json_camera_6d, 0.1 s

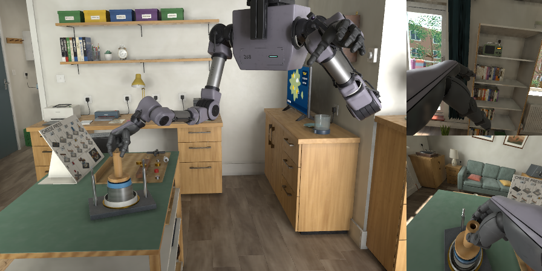R -335 71 1340, -10 98 -17, -97 -5 25, 23, tips 15 29 124, 22 67 126, 5 67 125, -12 43 56, -28 40 51. L 292 -200 815, -59 72 -38, -33 21 92, 96, tips 15 12 123, 26 -105 124, 5 -106 125, -16 -106 122, -40 -102 103. Base. Camera 607, -2 -97 -24
{"right": {"position": [-0.335, 0.071, 1.340], "rotation": [-0.232, -0.186, -0.955, -0.968, -0.054, 0.246], "gripper": 0.023, "thumb": [0.015, 0.029, 0.124], "index": [0.022, 0.067, 0.126], "middle": [0.005, 0.067, 0.125], "ring": [-0.012, 0.043, 0.056], "little": [-0.028, 0.040, 0.051]}, "left": {"position": [0.292, -0.200, 0.815], "rotation": [-0.739, -0.664, -0.113, -0.333, 0.215, 0.918], "gripper": 0.096, "thumb": [0.015, 0.012, 0.123], "index": [0.026, -0.105, 0.124], "middle": [0.005, -0.106, 0.125], "ring": [-0.016, -0.106, 0.122], "little": [-0.040, -0.102, 0.103]}, "base": [0.000, 0.000, 0.000]}

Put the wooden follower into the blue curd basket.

{"right": {"position": [-0.334, 0.100, 1.348], "rotation": [-0.237, -0.177, -0.955, -0.966, -0.062, 0.252], "gripper": 0.009, "thumb": [0.019, 0.063, 0.109], "index": [0.021, 0.049, 0.120], "middle": [0.005, 0.050, 0.118], "ring": [-0.012, 0.043, 0.056], "little": [-0.028, 0.040, 0.051]}, "left": {"position": [0.293, -0.201, 0.815], "rotation": [-0.739, -0.664, -0.113, -0.333, 0.215, 0.918], "gripper": 0.096, "thumb": [0.015, 0.012, 0.123], "index": [0.026, -0.105, 0.124], "middle": [0.005, -0.106, 0.125], "ring": [-0.016, -0.106, 0.122], "little": [-0.040, -0.102, 0.103]}, "base": [0.000, 0.000, 0.000]}
